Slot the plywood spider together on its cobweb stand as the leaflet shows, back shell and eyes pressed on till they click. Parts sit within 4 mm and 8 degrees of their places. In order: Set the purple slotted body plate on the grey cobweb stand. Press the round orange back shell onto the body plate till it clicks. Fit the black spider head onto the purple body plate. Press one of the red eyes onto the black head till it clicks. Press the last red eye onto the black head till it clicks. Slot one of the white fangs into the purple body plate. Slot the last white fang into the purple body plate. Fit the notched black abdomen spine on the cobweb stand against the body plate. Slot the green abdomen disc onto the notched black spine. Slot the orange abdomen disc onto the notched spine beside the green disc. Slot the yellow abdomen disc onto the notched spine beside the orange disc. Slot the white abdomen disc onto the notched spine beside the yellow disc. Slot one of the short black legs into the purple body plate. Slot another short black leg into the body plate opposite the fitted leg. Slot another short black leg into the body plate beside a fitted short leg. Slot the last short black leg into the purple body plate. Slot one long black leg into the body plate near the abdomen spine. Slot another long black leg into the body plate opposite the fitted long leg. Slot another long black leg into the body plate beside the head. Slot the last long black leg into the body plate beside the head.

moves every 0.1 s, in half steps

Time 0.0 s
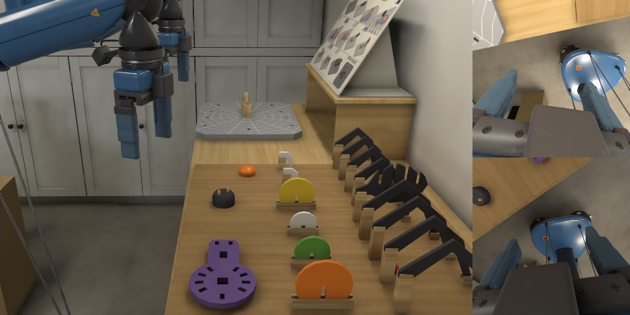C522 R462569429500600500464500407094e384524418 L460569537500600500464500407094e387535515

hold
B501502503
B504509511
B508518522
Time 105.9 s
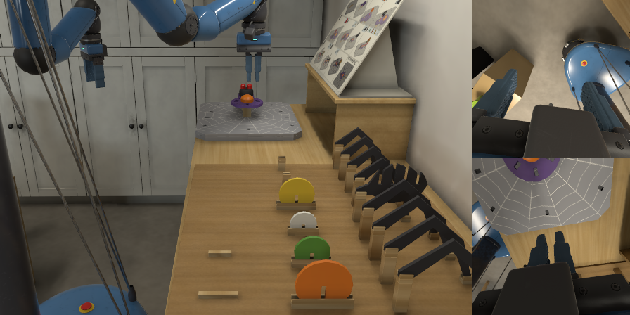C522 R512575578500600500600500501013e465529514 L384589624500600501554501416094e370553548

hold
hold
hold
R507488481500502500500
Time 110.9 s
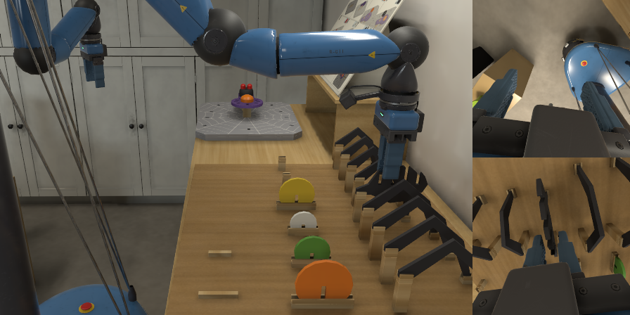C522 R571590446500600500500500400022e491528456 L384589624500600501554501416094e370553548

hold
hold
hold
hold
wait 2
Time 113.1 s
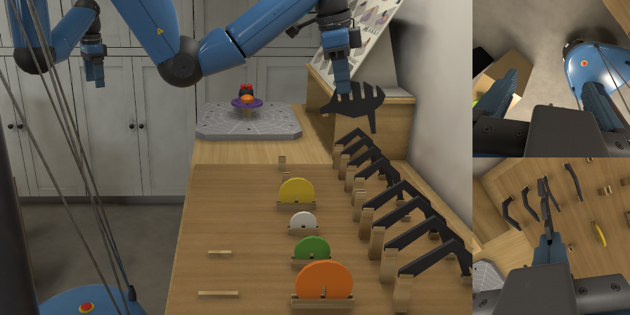C522 R554560485523597503469510405005e473542470 L384589624500600501554501416094e370553548

R449524615515538507500
R449524613515540509500
R452524611514544511500
R452524611512544514500
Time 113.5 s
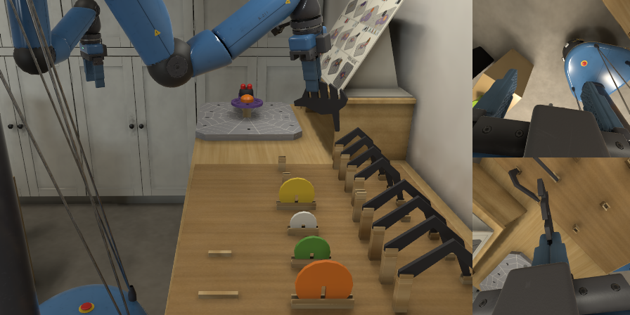C522 R543565510518598506440516422005e467544478 L384589624500600501554501416094e370553548

R451524613507544516500
R453522614505546515500
R451522613503546517500
R449524613499544518500
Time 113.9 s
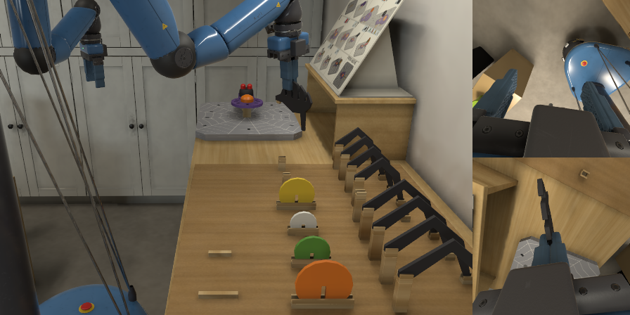C522 R532571536507600504415508448005e466541489 L384589624500600501554501416094e370553548

R451522613495542515500
R451522613494542513500
R451522613497540508500
R453522614500536502500
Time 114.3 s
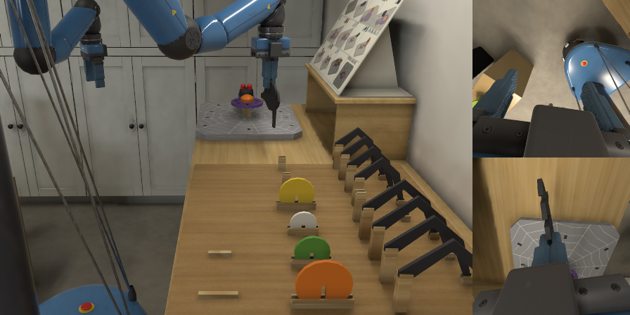C522 R521576561500600499403499476005e468535503 L384589624500600501554501416094e370553548

R454524612502532498500
R455524606502530498500
R459524590502524500500
R469522572502516500500
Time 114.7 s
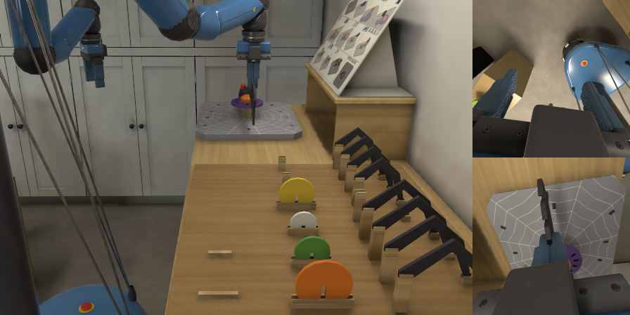C522 R511582583499600499400499496005e466526517 L384589624500600501554501416094e370553548

R481520547502508498500
R491516527
R498508512502502500500
hold
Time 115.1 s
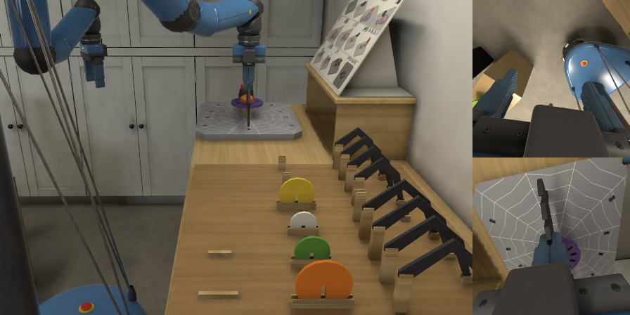C522 R509585588500600499400500499005e466522522 L384589624500600501554501416094e370553548

R500500498
R500500498
R500500500
R500502500498498500500
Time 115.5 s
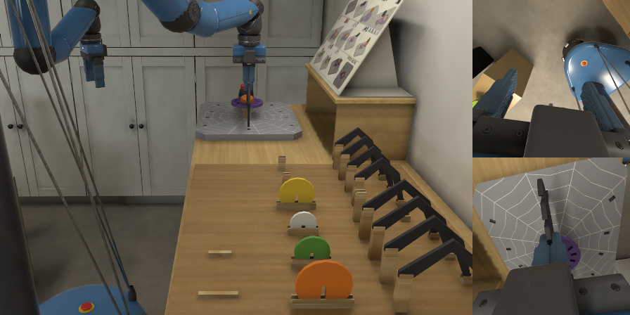C522 R509585588500600499400500499005e466522521 L384589624500600501554501416094e370553548

R500508500
R500510502
R500510500
R500510500
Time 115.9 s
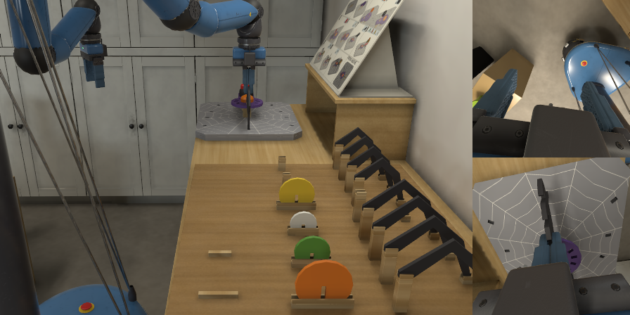C522 R509587589500600499400500498005e466521522 L384589624500600501554501416094e370553548

R500510500
R500510498
R500508498
R500506498
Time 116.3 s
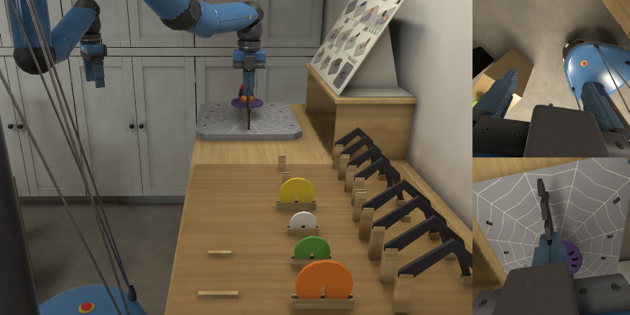C522 R510589589500600499400500498005e467521522 L384589624500600501554501416094e370553548

hold
hold
R500502500500500500515
R500500500
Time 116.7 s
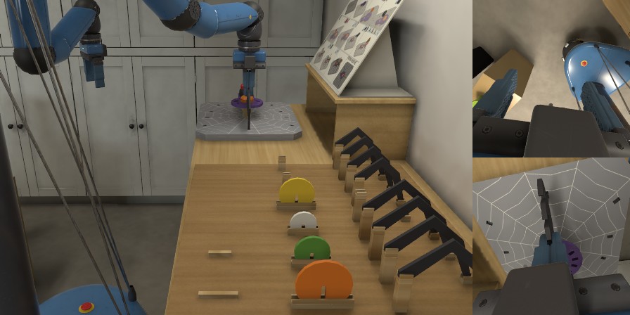C522 R510589588500600500400500498005e466522522 L384589624500600501554501416094e370553548

hold
hold
hold
R500498498
hold
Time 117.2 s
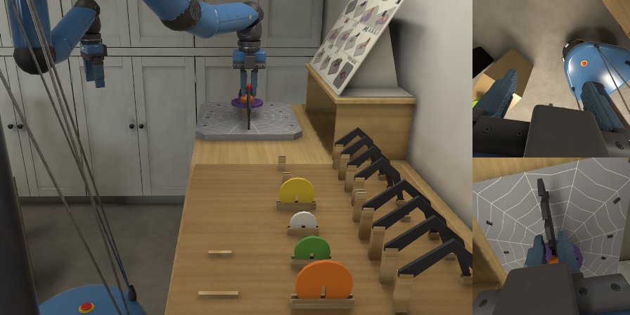C522 R510589588500600500400500498020e466522522 L384589624500600501554501416094e370553548

R500494500
R500480500
R500466498
R500462490
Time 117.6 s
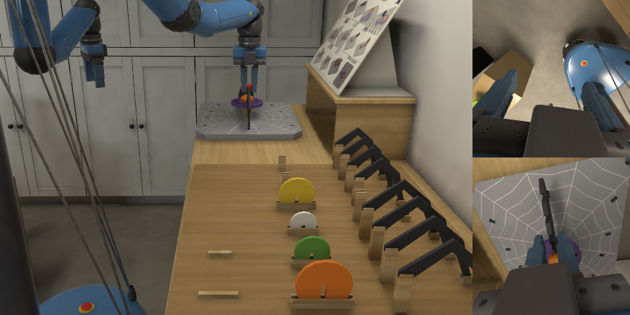C522 R510585588500600500400500498020e466522521 L384589624500600501554501416094e370553548

R502464476500498500500
R506474444500494500500
R508488412500488500500
R510498388500480500500
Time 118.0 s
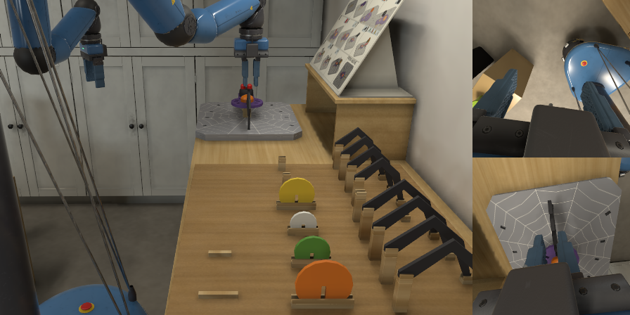C522 R511579577501600500400501493020e464531512 L384589624500600501554501416094e370553548

R512506376498476502500
R511510372498474502500
R511512372500470500500
R510512374500468498500
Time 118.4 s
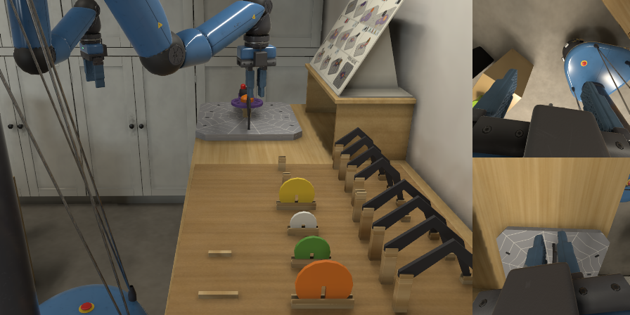C522 R513581549501600501404501473020e459543494 L384589624500600501554501416094e370553548

R510512374501466496500
R511514372501464496500
R511514372499462496500
R510512374498460498500
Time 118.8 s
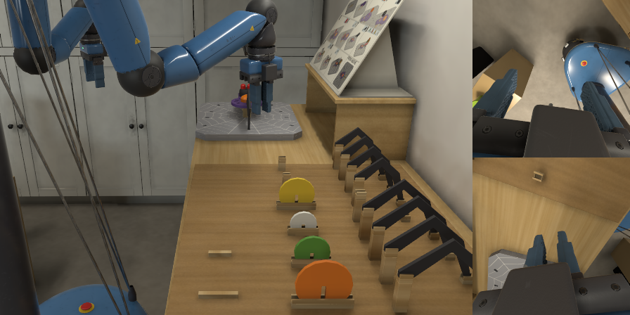C522 R516583521503600502415504448020e450549478 L384589624500600501554501416094e370553548

R510512374496460499500
R513512372496460499500
R512512374496460499500
R510514374496460501500
